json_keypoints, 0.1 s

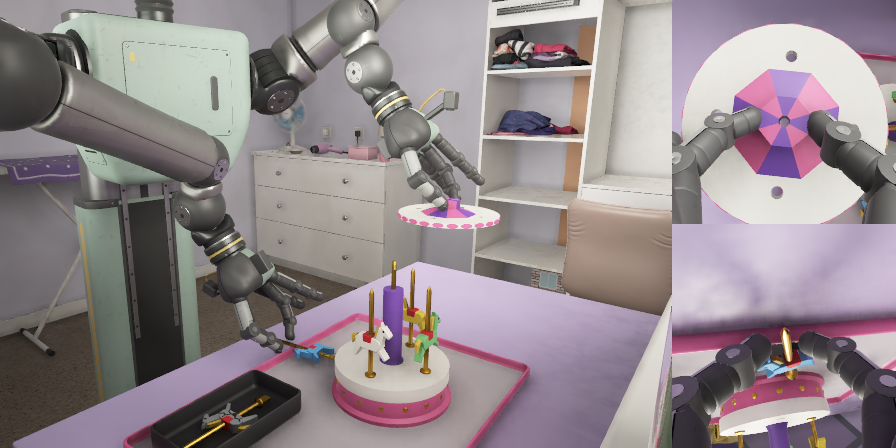R 396 -1 31, 44 29 -85, -33 93 15, 17, tips 0 -17 144, 23 101 130, 0 17 147, -23 101 131. L 547 203 243, 57 14 -81, 17 -98 -5, 26, tips 0 23 144, 23 -89 140, 0 -21 146, -23 -77 145. Camera 951 -428 373, -69 68 -23, 70 71 0
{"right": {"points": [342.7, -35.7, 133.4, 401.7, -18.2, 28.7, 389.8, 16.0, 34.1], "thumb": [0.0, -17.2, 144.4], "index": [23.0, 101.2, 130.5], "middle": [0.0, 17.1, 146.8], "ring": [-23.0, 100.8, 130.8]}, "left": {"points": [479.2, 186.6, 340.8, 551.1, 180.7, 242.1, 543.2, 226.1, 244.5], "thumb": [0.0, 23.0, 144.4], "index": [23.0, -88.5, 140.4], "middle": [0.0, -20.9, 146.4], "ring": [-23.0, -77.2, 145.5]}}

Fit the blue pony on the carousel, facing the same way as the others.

{"right": {"points": [344.3, -34.6, 131.2, 403.2, -17.6, 26.3, 390.5, 18.4, 32.1], "thumb": [0.0, -19.1, 145.0], "index": [23.0, 103.1, 128.7], "middle": [0.0, 17.9, 146.7], "ring": [-23.0, 103.1, 128.6]}, "left": {"points": [480.3, 187.3, 340.5, 550.8, 188.6, 242.1, 545.5, 219.5, 243.6], "thumb": [0.0, 12.9, 140.8], "index": [23.0, -88.2, 140.2], "middle": [0.0, -4.0, 140.4], "ring": [-23.0, -77.1, 145.5]}}
